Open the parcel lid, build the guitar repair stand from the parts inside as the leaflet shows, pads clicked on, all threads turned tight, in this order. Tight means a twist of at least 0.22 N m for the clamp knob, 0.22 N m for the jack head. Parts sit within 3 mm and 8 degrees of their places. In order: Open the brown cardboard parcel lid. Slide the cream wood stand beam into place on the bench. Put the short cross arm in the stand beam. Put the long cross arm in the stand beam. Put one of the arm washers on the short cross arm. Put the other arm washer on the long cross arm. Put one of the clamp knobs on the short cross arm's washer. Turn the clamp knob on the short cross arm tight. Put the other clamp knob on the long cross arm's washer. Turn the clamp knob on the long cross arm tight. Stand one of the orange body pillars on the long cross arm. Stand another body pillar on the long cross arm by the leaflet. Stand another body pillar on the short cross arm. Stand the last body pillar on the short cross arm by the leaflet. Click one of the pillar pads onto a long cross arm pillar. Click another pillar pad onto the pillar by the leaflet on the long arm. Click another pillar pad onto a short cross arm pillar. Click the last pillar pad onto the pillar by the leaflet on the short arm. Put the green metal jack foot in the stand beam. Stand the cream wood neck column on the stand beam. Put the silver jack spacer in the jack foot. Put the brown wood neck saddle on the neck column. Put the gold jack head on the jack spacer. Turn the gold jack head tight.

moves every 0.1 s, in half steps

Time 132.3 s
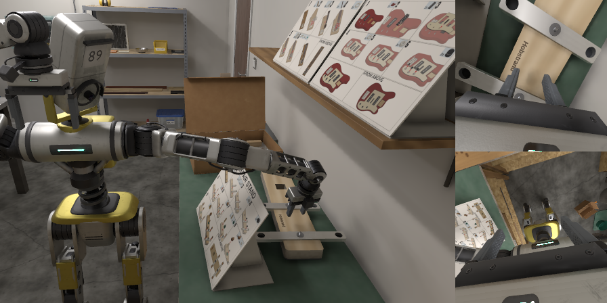C525 R398571429500600500401500488110e331536445 L568673494490595530595500530046e508598456

B443500500
B439500501
B435500501
B432500501
B430500500
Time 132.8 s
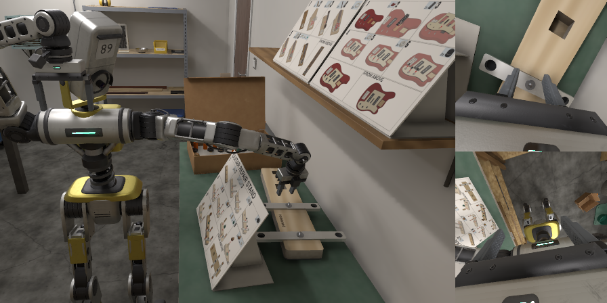C525 R394571464500600500401500488110e327536478 L563673529490595530595500531046e504598490

B430500500
B431500501
B433500501
B435500501
B439500500
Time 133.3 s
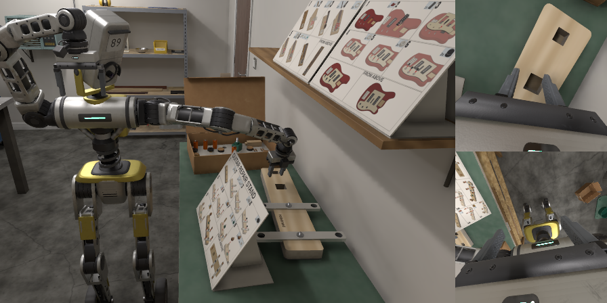C525 R389571501500600500401500488110e323536515 L559673566490595529595500531046e499598527

B444500500
B449500501
B456500501
B463500500
B471500500
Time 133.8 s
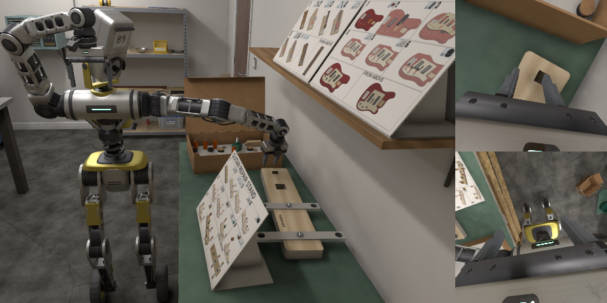C525 R386571525500600500401500488110e320536542 L556673591490595529595500531046e496598554

B479500500
B488500500
hold
hold
hold
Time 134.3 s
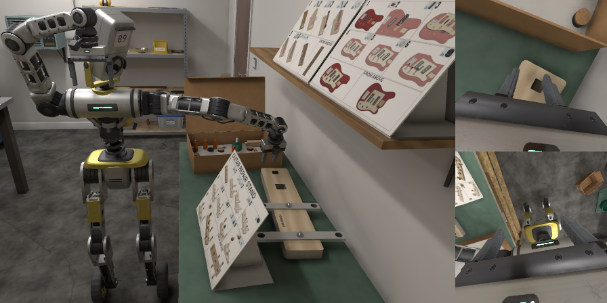C525 R386571529500600500401500488110e319536547 L555673595490595529595500531046e495598560

hold
hold
L497476504
L489452509500498500500
L465454528496490497500
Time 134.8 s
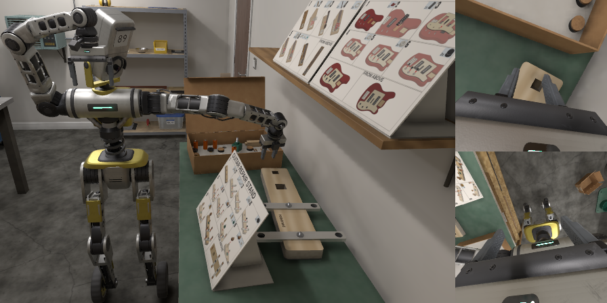C525 R386571529500600500401500488110e319536547 L554667597490595529595500532046e494595558

L443468550494480494500
L430486564492474493500
L425500567493474495500
L423508568493474495500
L423506568494474494500
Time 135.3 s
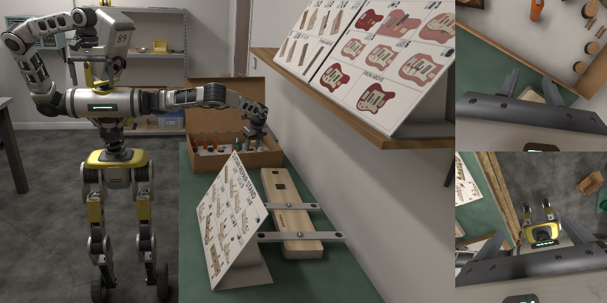C525 R386571529500600500401500488110e319536547 L534665614491598519584497554046e491583557

L423506568494474494500
L423506568492474493500
L424506569492474493500
L422506570493474495500
L424506569493474495500e519502542
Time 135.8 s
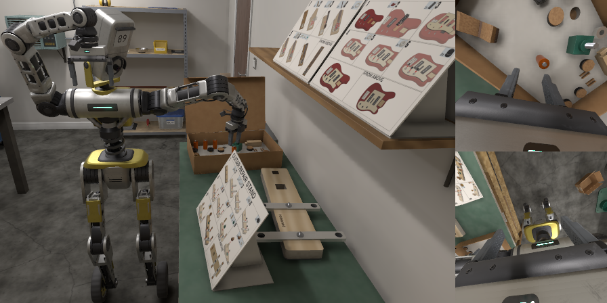C525 R386571529500600500401500488110e319536547 L512667632493599510569497573046e493578566

L425508567493474495500
L426506568494474494500
L424506569493474492500
L425506567492474493500
L430506564493476495500
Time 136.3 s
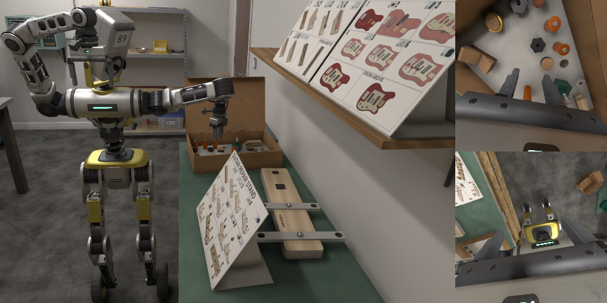C525 R386571529500600500401500488110e319536547 L492668650498600502549499587046e499583582

L444504552495480496500
L459504537496486497500
L478502519
L494500506500498500500
hold
hold
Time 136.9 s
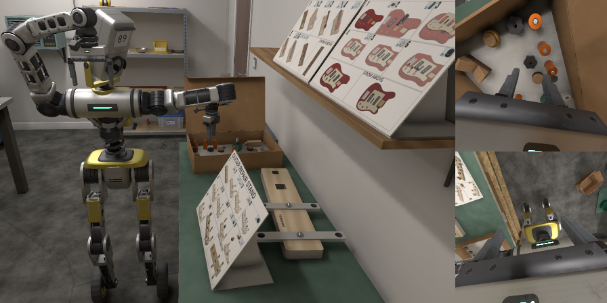C525 R386571529500600500401500488110e319536547 L484669657500600500541500591046e502590591

L500522500
L499546498
L499564498
L497568499
L497560499
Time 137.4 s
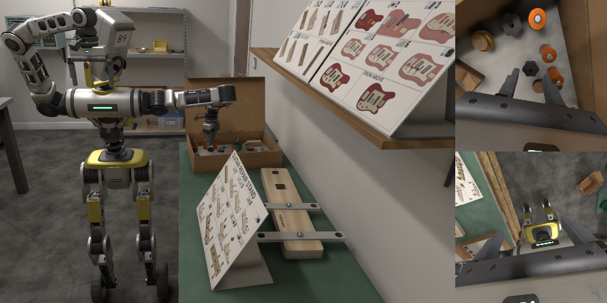C525 R386571529500600500401500488110e319536547 L484681656500600500541500591046e502594595

L500544500
L500532500
L500524500
hold
L499504498
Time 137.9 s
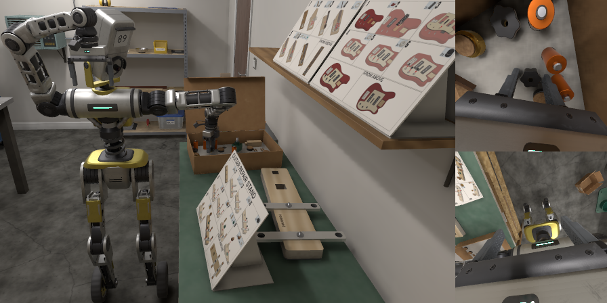C525 R386571529500600500401500488110e319536547 L484690656500600500541500591046e502597598

hold
L500500500
L500500500500500500460
L500500500500500500460
L500500500500500500465
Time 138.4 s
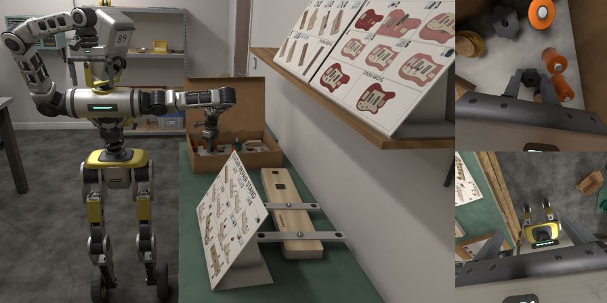C525 R386571529500600500401500488110e319536547 L484690656500600500541500591035e502597598

hold
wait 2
L498472501
L498444501
L500418500
L500402500
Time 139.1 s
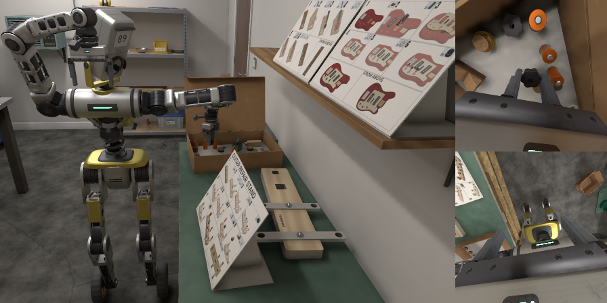C525 R386571529500600500401500488110e319536547 L484676656500600500541500591035e502593594

L504394498
L507398492
L527418471498494501500
L550444450498490501500
L566478434500488500500
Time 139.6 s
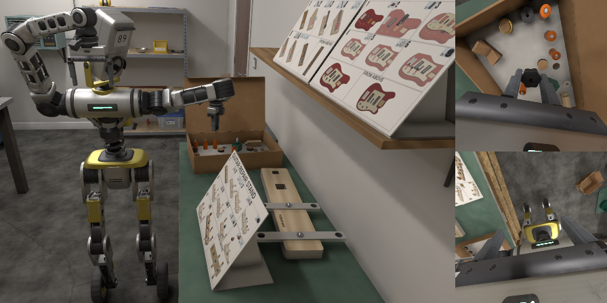C525 R386571529500600500401500488110e319536547 L491655649500600500536500593035e499583581

L572504428500488500500
L573518425500488500500
L575518424500486500500
L575518424500486500500
L575518424499486498500
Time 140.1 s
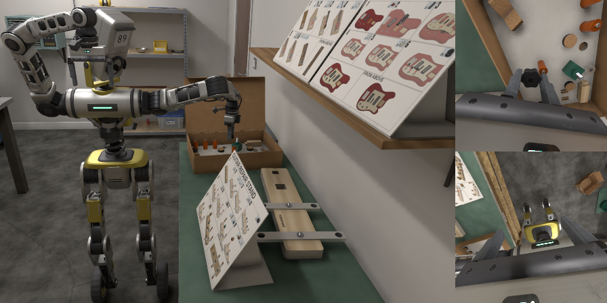C525 R386571529500600500401500488110e319536547 L512659629499600500525500597035e493578566

L575518424499486498500
L573518425500486500500
L573518425500488500500
L575516424499486498500
L575516424499486498500
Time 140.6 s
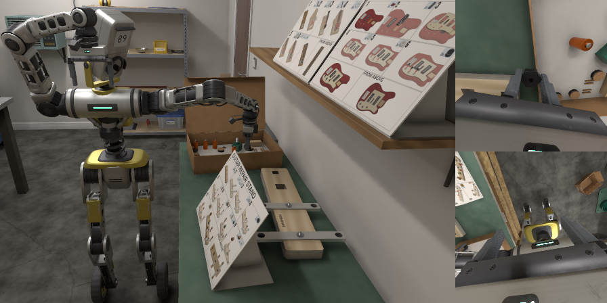C525 R386571529500600500401500488110e319536547 L533664608500600500512500599035e490580558

L573518425500486500500
L575518424500486500500
L574518427499486498500
L572516428499486498500
L569516430499488498500
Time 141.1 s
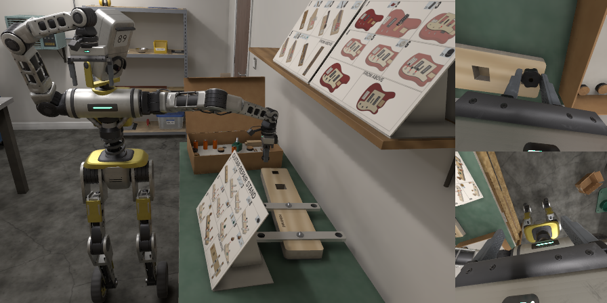C525 R386571529500600500401500488110e319536547 L553669588499600500500500600035e492589557

L558514443499490498500
L541508459499492498500
L522504478
hold
L500500500
hold
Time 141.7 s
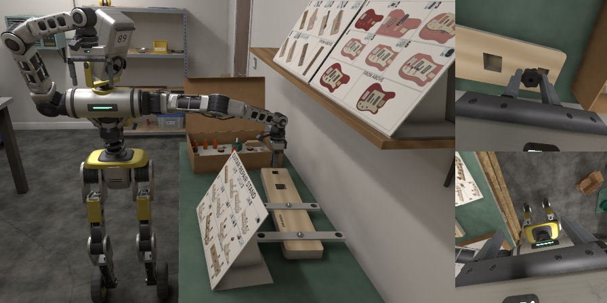C525 R386571529500600500401500488110e319536547 L560671581500600500496500600035e495594559

hold
hold
B504500500
B512500500
B525500500
L500500496 B538500500
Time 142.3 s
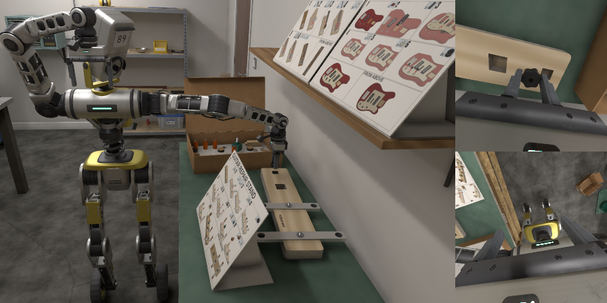C525 R386571525500600500401500488110e320536542 L561670577500600499496501600035e495594554

B548500500
B556500500
B561500500
B563500500
B561500500
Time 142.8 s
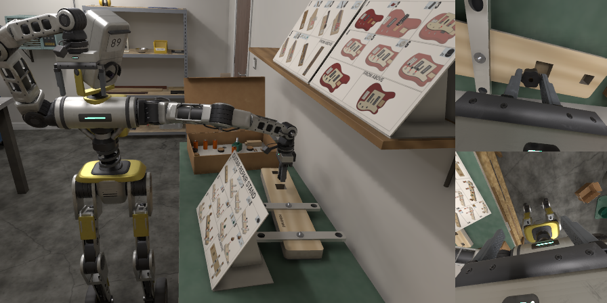C525 R390571494500600500401500488110e323536512 L565670546500600500496500600035e499594524

B557500500
B550500500
B541500501
B530500501
B517500500
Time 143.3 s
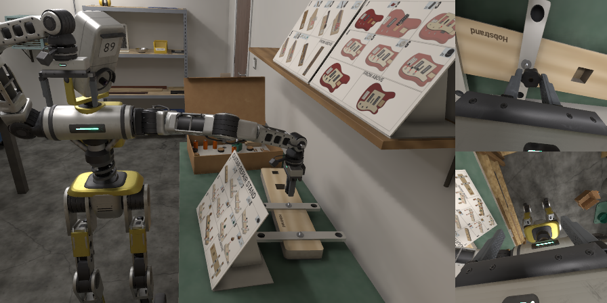C525 R394571468500600500401500487110e327536487 L568671521500600500495500600035e502594499

hold
hold
hold
hold
hold
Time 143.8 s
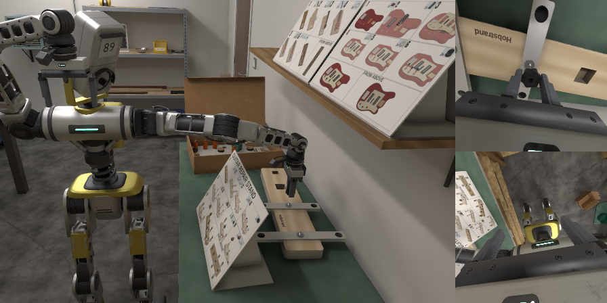C525 R394571468500600500401500488110e327536486 L568670520500600500495500600035e502594498

hold
hold
L499512498
L498522496
L501524497
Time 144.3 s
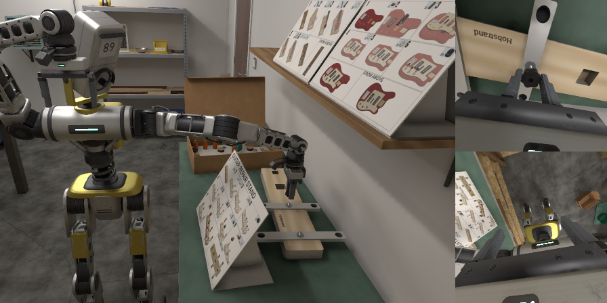C525 R394571468500600500401500488110e327536486 L568673519500600500496500600035e503595498

L501520497
L499512498
L500504500
hold
hold
L500502500
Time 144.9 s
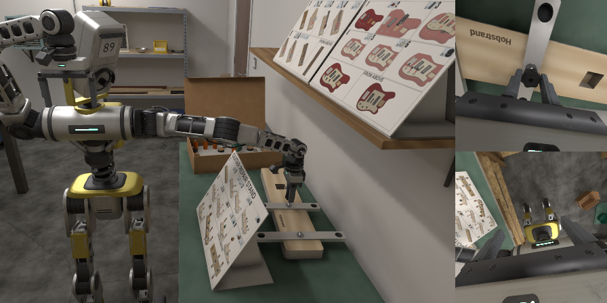C525 R394571468500600500401500488110e327536486 L568676519500600500496500600035e503597498

L500508500501500502500
L500510500
L500512500
L500510500
L500510500
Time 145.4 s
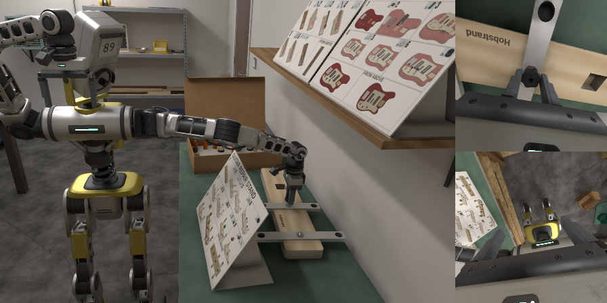C525 R394571468500600500401500488110e327536486 L568678519500600500496500600035e503599499

L499508498
hold
L500502500
hold
L501502502
hold
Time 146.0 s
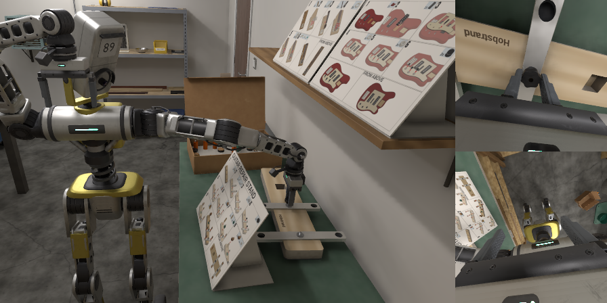C525 R394571468500600500401500488110e327536486 L568680519500600500496500600035e504599499

L498500501
L497500499
L499502498
L502504499
L500508500
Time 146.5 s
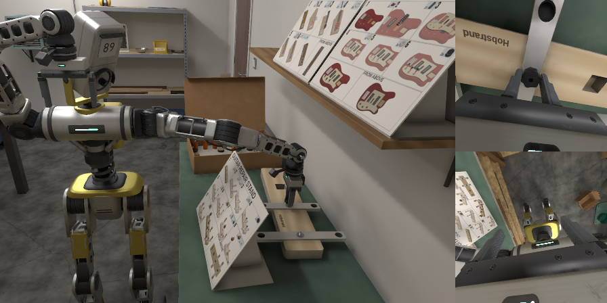C525 R394571468500600500401500488110e327536486 L568680519500600500496500600035e504600499

L500510500
L500512500
L500514500
L500502500
hold
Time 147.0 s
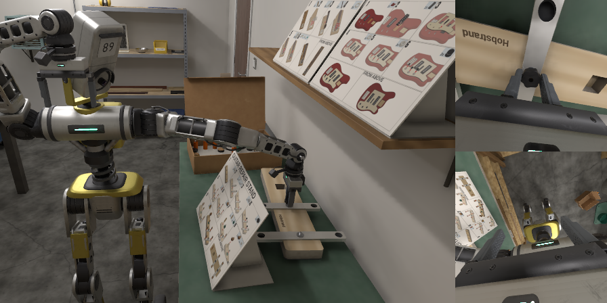C525 R393571468500600500401500488110e327536486 L568680519500600500496500600035e504600499

hold
hold
hold
hold
L500502500500544500500
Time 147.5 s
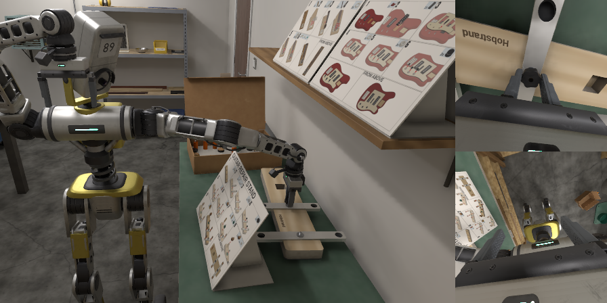C525 R394571468500600500401500488110e327536486 L568680519500600500499500600035e504600499

L500502500500590500500
L500502500500610500500
L500502500500612500500
L500502500500610500500
L500502500500610500500
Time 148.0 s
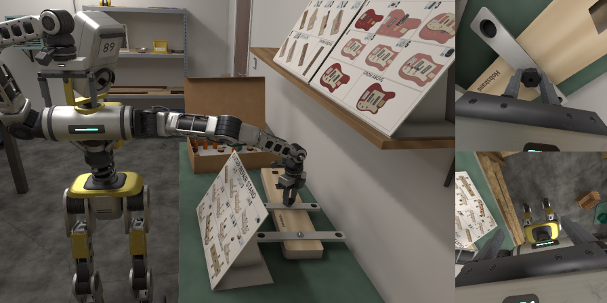C525 R394571468500600500401500488110e327536486 L568680519500600500584500554035e504597501

L500502500500610500500
L499502498498610501500
L499502498498610501500
L499502498500610500500
L499502498499610503500
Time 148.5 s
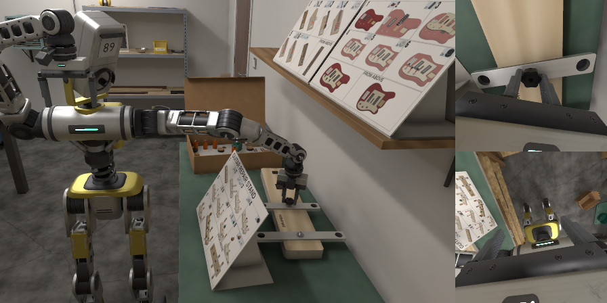C525 R394571468500600500401500488110e327536486 L568680519500600501590500456035e505593504

L497502499499602503500
L497502499499564503500
L497502499499524503500
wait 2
L500500500500500500500
hold
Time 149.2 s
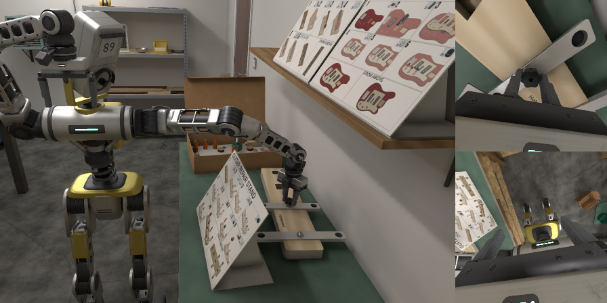C525 R394571468500600500401500488110e327536486 L568680519500600501565500424035e505592506

hold
hold
L500500500500500500510
L500500500500500500508
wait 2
L500500500500496500500
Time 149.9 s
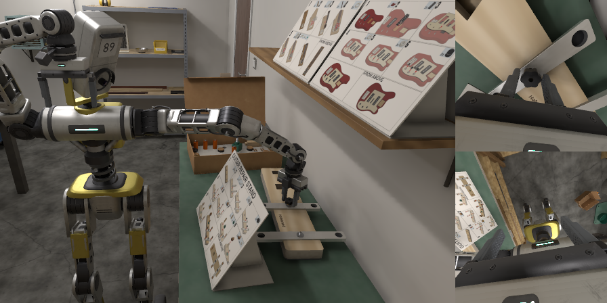C525 R394571468500600500401500488110e327536486 L568680519500600500566500424043e505592506

L500500500501464502500
L497502499501422502500
L498502501500400500500
L500500500499396498500
L500500500500396500500
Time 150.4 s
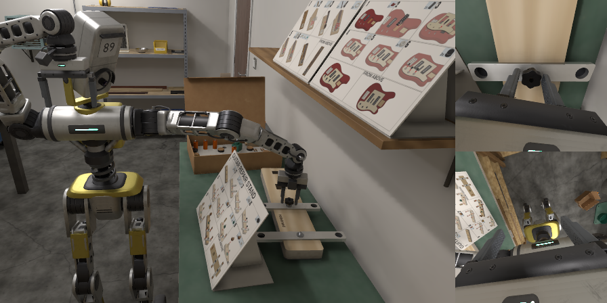C525 R394571468500600500401500488110e327536486 L568681519500600500600500491043e505594503

L500500500502394499500
L500500500502394499500
L499500498500396500500
L500500500500396500500
L500500500500394500500
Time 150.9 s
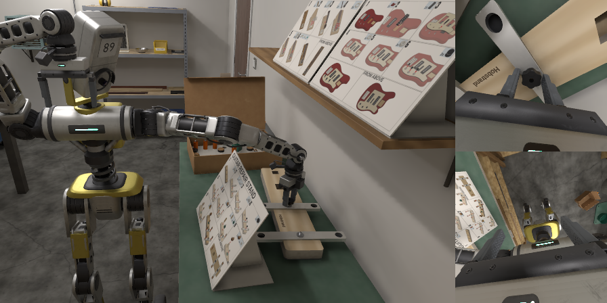C525 R394571468500600500401500488110e327536486 L568681519499600500562500578043e504598500

L500500500502394499500
L500500500502396499500
L500500500500396500500
L500500500500394500500
L500500500502394499500
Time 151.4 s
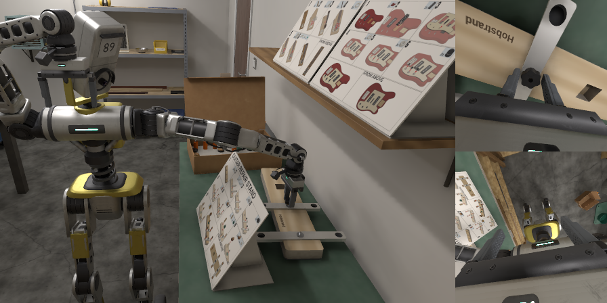C525 R394571468500600500401500488110e327536486 L568681519499600500469500595043e504601499

L500500500502396499500
L500500500500396500500
L501500502500394500500
L500502500502394499500
L500502500502396499500
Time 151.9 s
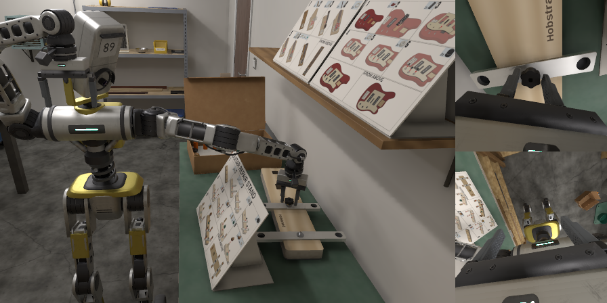C525 R394571468500600500401500488110e327536486 L568681519500600501404499527043e503603497

L500500500500396500500
L500500500500394500500
L500500500500394500500
L500500500502398499500
L500500500502430499500
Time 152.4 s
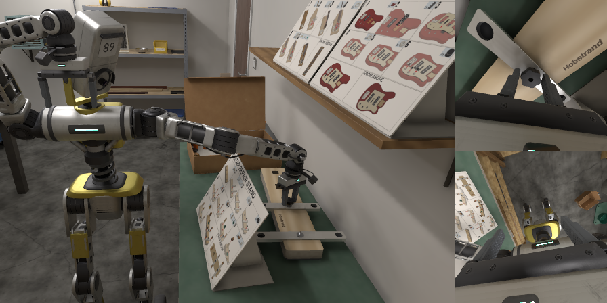C525 R394571468500600500401500488110e327536486 L568681519500600501422500438043e503606496

L500500500500472500500
hold
L500500500500500500460
L500500500500500500460
L500500500500500500490
L500500500500500500490
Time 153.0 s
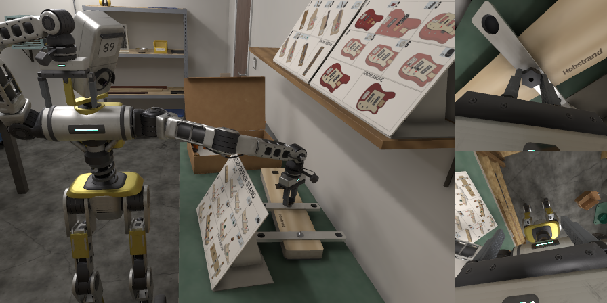C525 R394571468500600500401500488110e327536486 L568681519500600501426500433035e503606496

L500500500500504500490
L500500500500538500500
L499500498500580500500
L499500498498602501500
L499500498498606501500
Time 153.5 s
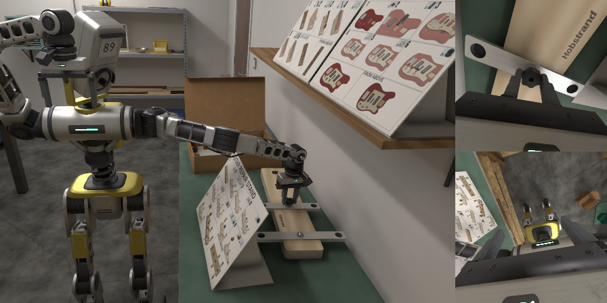C525 R394571468500600500401500488110e327536486 L568681519500600501401500486035e503605497

L499500498498606501500
L499500498498608501500
L499500498498608501500
L497500499499608503500
L497500499499608503500
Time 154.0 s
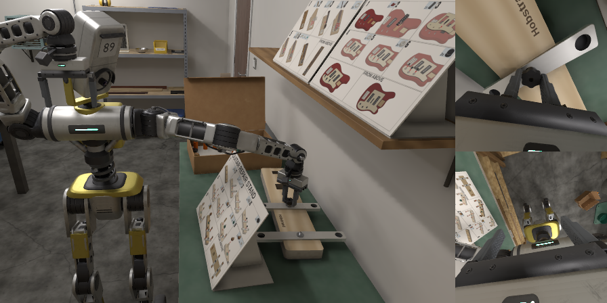C525 R394571468500600500401500488110e327536486 L568681519501600501435500576035e503603497

L497500499499608503500
L497500499499608503500
L497500499499608503500
L497500499499608503500
L497500499501608502500
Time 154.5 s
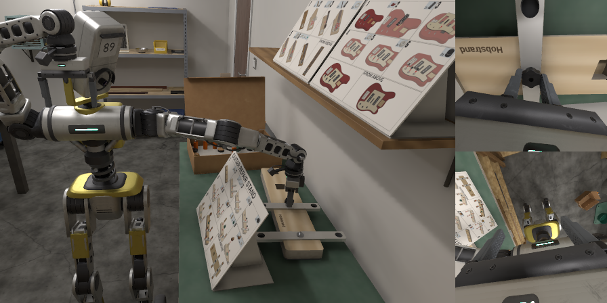C525 R394571468500600500401500488110e327536486 L568681519501600500530500596035e504600499

L496500500501608502500
L496500502502608504500
L496500502502606504500
L498500501501606502500
L498500501501608502500
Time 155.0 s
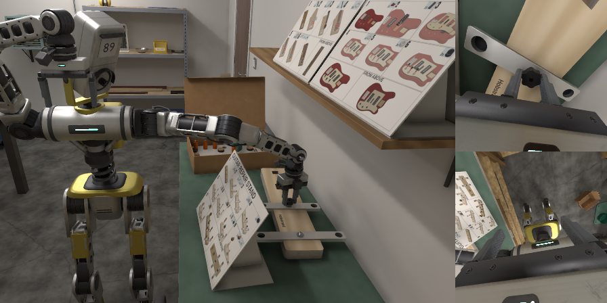C525 R394571468500600500401500488110e327536486 L568681519500600500596500527035e504597501

L498500501501608502500
L498500501501608502500
L498500501501608502500
L498500501501608502500
L499500503501604502500
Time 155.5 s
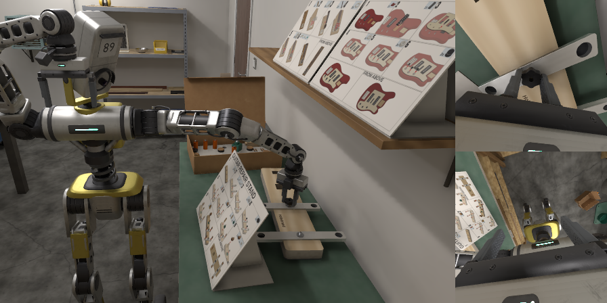C525 R394571468500600500401500488110e327536486 L568681519500600500574500433035e505593504

L498500501501572502500
L500500500501530502500
hold
hold
L500500500501500502510
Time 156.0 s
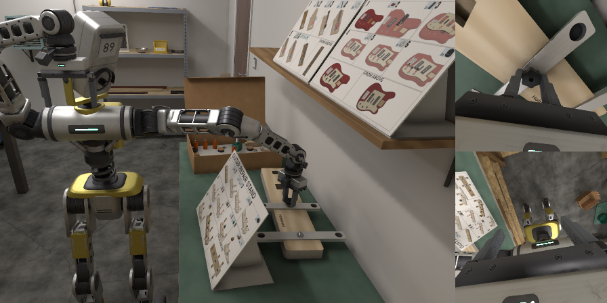C525 R394571468500600500401500488110e327536486 L568681519500600500557500418035e505592505

L500500500501500502508
hold
hold
L500500500500482500500
L500500500500442500500
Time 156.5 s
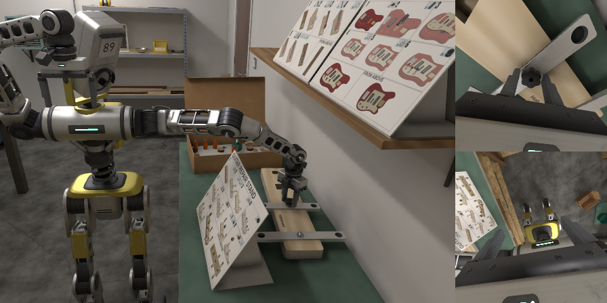C525 R394571468500600500401500488110e327536486 L568681519500600500566501425043e506593505

L500500500500408500500
L500500500502394499500
L500500500502392499500
L500500500500392500500
L500500500500392500500
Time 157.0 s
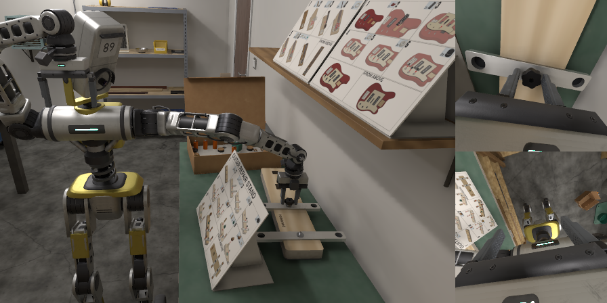C525 R394571468500600500401500488110e327536486 L568681519499600500599501513043e505596502

L500500500500392500500
L500500500502392499500
L500500500502392499500
L500500500502394499500
L500500500500394500500
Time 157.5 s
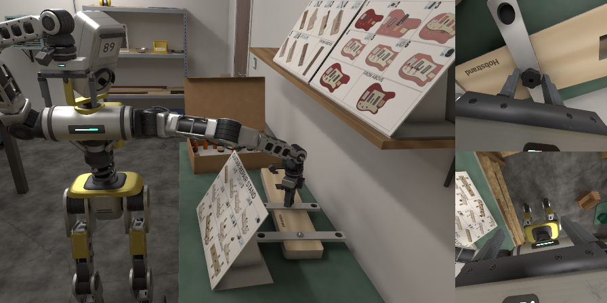C525 R394571468500600500401500488110e327536486 L568681519499600501542500591043e504599500

L500500500499392498500
L500500500502392499500
L500500500502392499500
L500500500500392500500
L500500500500392500500
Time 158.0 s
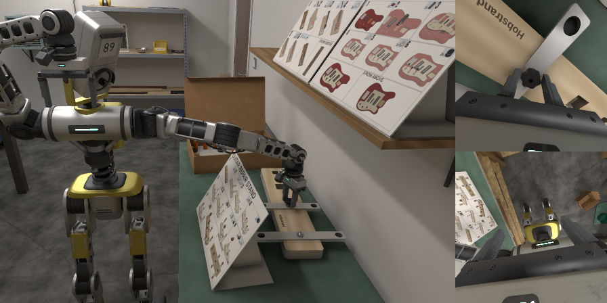C525 R394571468500600500401500488110e327536486 L568681519499600500446500584043e503602498

L501500502502392499500
L500500500502392499500
L500500500500392500500
L500500500500394500500
L500500500500394500500
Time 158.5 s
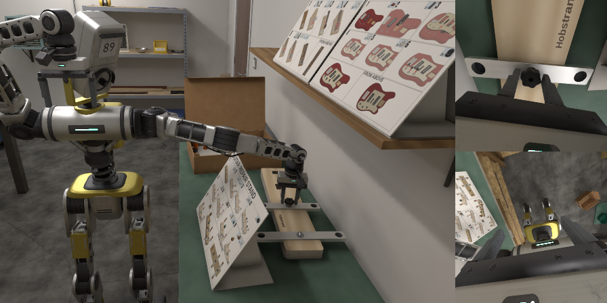C525 R394571468500600500401500488110e327536486 L568681519499600500400499499043e503604497

L500500500500392500500
L500500500502392499500
L500500500502408499500
L500500500500450500500
hold
